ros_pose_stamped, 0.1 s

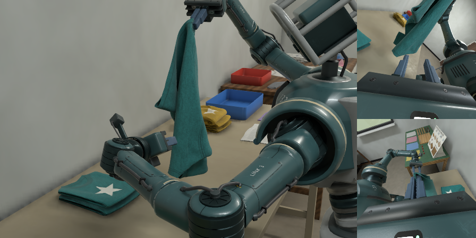R 404 -45 554, -1 88 -48, 100 0 -1, 3. L 378 191 283, -2 -98 -21, -87 -9 49, 41. Base. Camera -92 1110 676, 40 -86 -30, -90 -43 0
right_pose: {position: {x: 0.4042, y: -0.0452, z: 0.5538}, orientation: {x: -0.608, y: -0.608, z: -0.359, w: 0.364}}
right_gripper: {position: 0.0032}
left_pose: {position: {x: 0.3783, y: 0.1908, z: 0.2825}, orientation: {x: 0.670, y: -0.394, z: 0.308, w: 0.549}}
left_gripper: {position: 0.0407}
base: {forward: 0.0000, left: 0.0000, turn_left: 0.000}

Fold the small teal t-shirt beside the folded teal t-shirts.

right_pose: {position: {x: 0.4040, y: -0.0450, z: 0.5541}, orientation: {x: -0.607, y: -0.609, z: -0.360, w: 0.363}}
right_gripper: {position: 0.0012}
base: {forward: 0.0000, left: -0.0001, turn_left: 0.000}
